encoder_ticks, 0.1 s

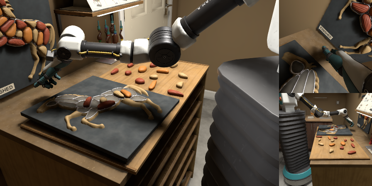R joints 35 25 57 8 -63 21, 575 -496 62, -6 3 -100, 85 -52 -6, 0, tips 65 95 80, 23 80 104, 5 84 111, -13 79 106, -32 69 91. Torso joints 443. Base. Camera 419 343 471, -17 -86 -47, -98 20 -1
2452,2328,2694,2144,1332,2283,0,65,95,80,23,80,104,5,84,111,-13,79,106,-32,69,91,443,0,0,2048

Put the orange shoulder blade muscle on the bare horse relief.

2476,2322,2654,2189,1333,2188,0,65,95,80,23,80,104,4,85,112,-13,79,106,-32,69,91,443,0,0,2048
